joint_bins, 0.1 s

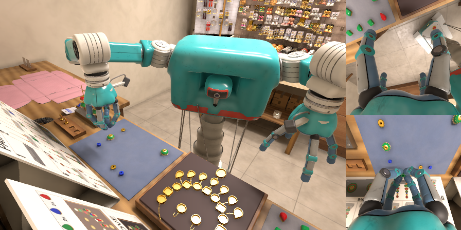R joints 85 68 -56 97 98 -103 30, 488 -300 103, 1 1 -100, 94 34 1, 8, tips 0 -10 123, 9 0 123, 0 11 123, -12 0 123. L joints 92 55 -58 94 -80 105 -28, 485 202 120, -1 0 -100, 0 -100 0, 126, tips 0 73 123, 73 0 123, 0 -73 123, -73 0 123. Torso joints 313. Base. Camera 893 -3 431, -83 -20 -53, -25 97 3

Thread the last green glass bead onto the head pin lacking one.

125 144 134 137 136 125 123 0 128 128 128 128 128 128 128 128 128 128 128 128 128 128 128 128 128 128 128 255 128 128 128 128 128 128 128 128 128 128 128 128 128 128 128 128
